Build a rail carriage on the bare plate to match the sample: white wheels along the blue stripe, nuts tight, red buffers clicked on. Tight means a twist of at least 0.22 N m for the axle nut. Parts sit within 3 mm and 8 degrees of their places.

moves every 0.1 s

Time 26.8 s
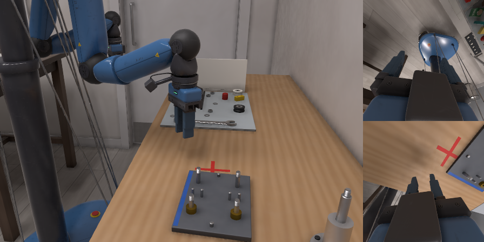C522 R503585447500600499547499412033e435549484 L424584610500600500547500412094e363544562

R500501566
R497501566
R493501567
R493501567
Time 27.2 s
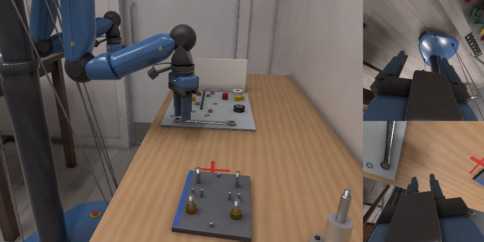C522 R501585473500600499547499412033e424548485 L424584610500600500547500412094e363544562

R495501566
R496501566
R497501567
R497501567
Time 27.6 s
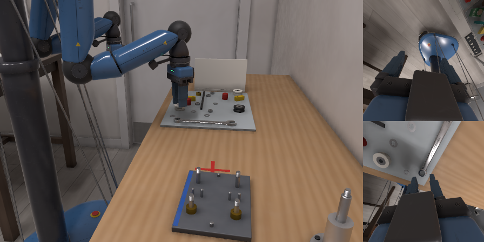C522 R499585506500600499547499412033e427548481 L424584610500600500547500412094e363544562

R496500566
R496500566
R496501566
R497504563
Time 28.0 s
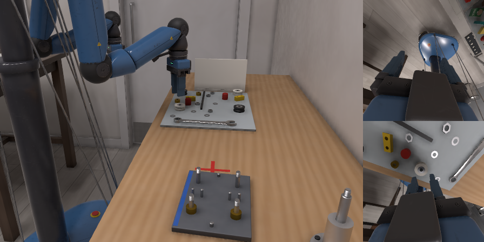C522 R497585535500600499547499412033e438549486 L424584610500600500547500412094e363544562

R497508555
R498512540
R499514524
R499512512
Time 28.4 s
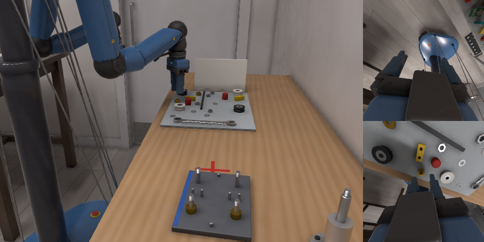C522 R496589553500600499547499412033e445548495 L424584610500600500547500412094e363544562

R499508504
R500504501
hold
hold
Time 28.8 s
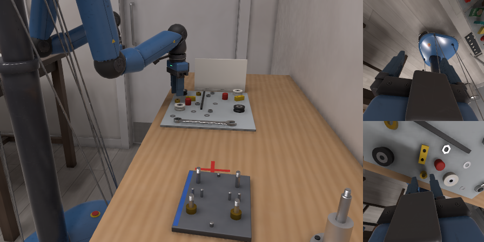C522 R496592554500600500547500412033e445548495 L424584610500600500547500412094e363544562

hold
hold
R500507500
R500515500
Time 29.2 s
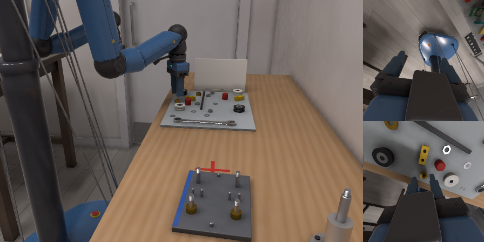C522 R496593555500600500547500412033e445548495 L424584610500600500547500412094e363544562

R500517500
R500515500
R500509500
hold
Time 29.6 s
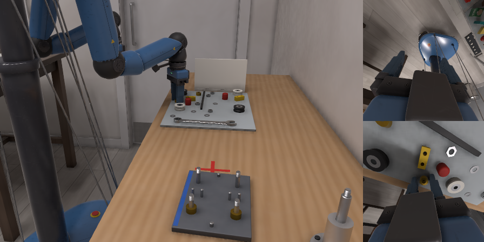C522 R496600555500600500547500412033e444548494 L424584610500600500547500412094e363544562

hold
R500500500500500500467
hold
hold
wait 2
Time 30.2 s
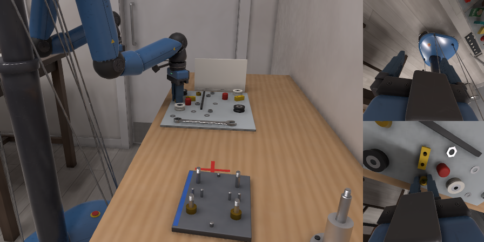C522 R496600555500600500547500412021e444548494 L424584610500600500547500412094e363544562

hold
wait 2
R500486500
R500472498
R502468489
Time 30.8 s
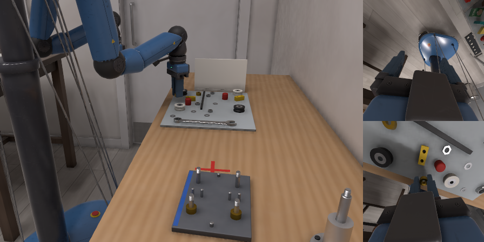C522 R496592554500600500547500412021e444548494 L424584610500600500547500412094e363544562

R505472477
R510481459
R514491444
R515497437
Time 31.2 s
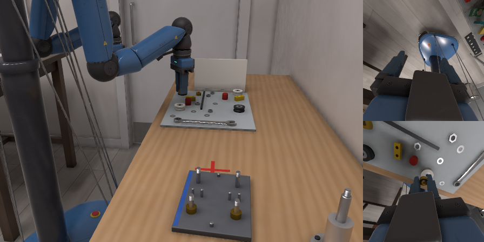C522 R501585534500600501547501412021e441548489 L424584610500600500547500412094e363544562

R515500435
R515501435
R515501436
R515501436
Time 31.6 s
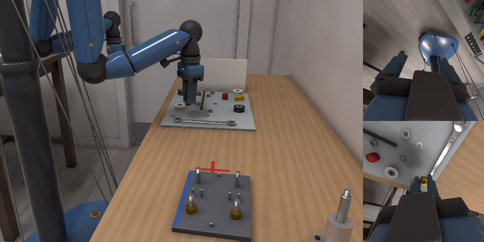C522 R508585506499600501547501412021e435549484 L424584610500600500547500412094e363544562

R516500436
R516500435
R516500435
R516501435
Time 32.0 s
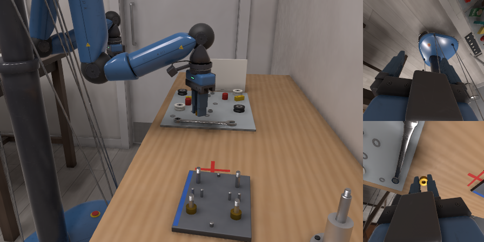C522 R515585477500600501547501412021e438549484 L424584610500600500547500412094e363544562

R516501435
R515500435
R515500435
R515500435
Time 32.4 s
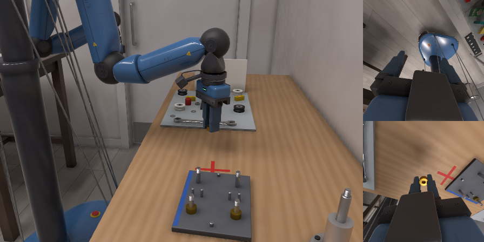C522 R522585449500600501547501412021e449548479 L424584610500600500547500412094e363544562

R516500435
R516500436
R515500439
R513500446
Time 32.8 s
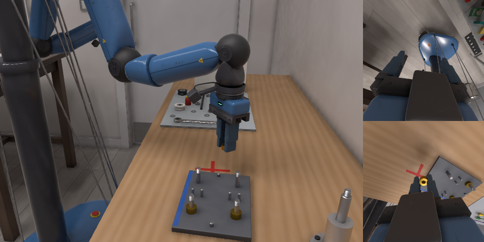C522 R529585422499600501547501412021e463543466 L424584610500600500547500412094e363544562

R510500455
R508501465
R506501474
R505502482
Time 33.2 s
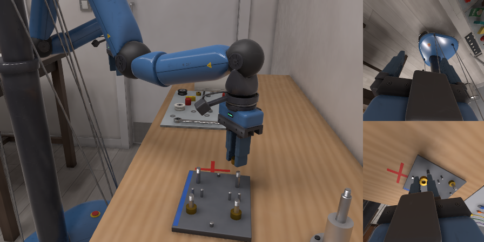C522 R532586407500600500547500412021e470538457 L424584610500600500547500412094e363544562

R503503488
R501504494
R501503497
hold
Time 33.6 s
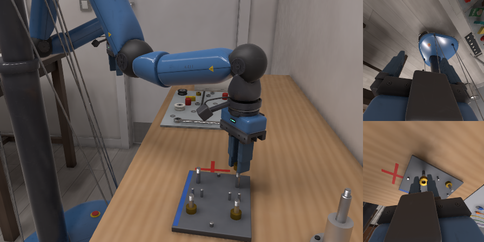C522 R533587405500600500547500412021e471536455 L424584610500600500547500412094e363544562

hold
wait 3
R500501500
R500503500
R500503500
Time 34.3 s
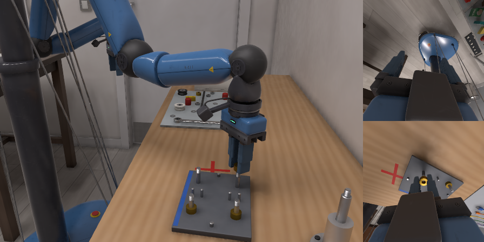C522 R533588405500600500547500412021e471536455 L424584610500600500547500412094e363544562

R500503500
R500503500
R500503500
R500503500
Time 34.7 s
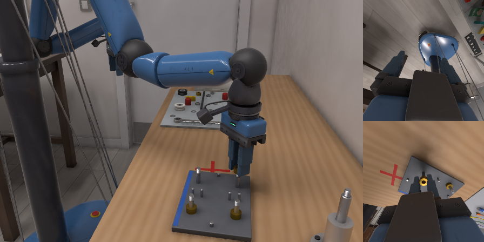C522 R533589405500600500547500412021e471536455 L424584610500600500547500412094e363544562

R500503500
hold
hold
hold
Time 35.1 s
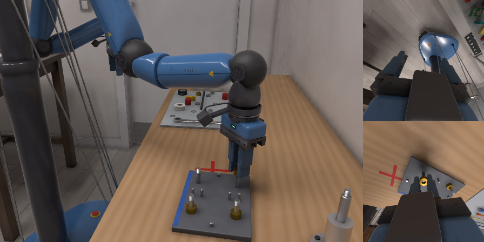C522 R533590405500600500547500412021e471536455 L424584610500600500547500412094e363544562

R499504500
R499509500
R500514500
R500517500
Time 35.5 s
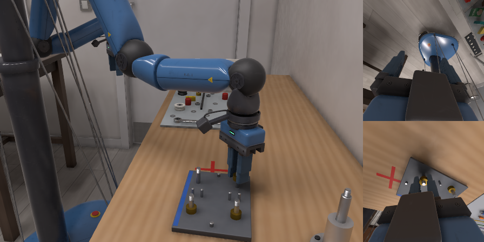C522 R533594405500600500547500412021e471536455 L424584610500600500547500412094e363544562

R500515500
R500510500
R500505500
hold
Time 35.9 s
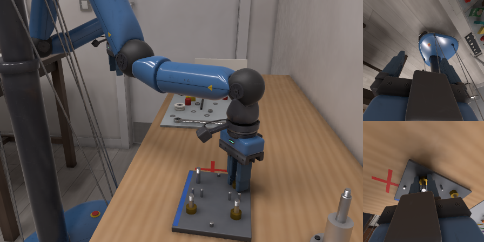C522 R533599405500600500547500412021e471536455 L424584610500600500547500412094e363544562

hold
R500500500500500500512
hold
hold
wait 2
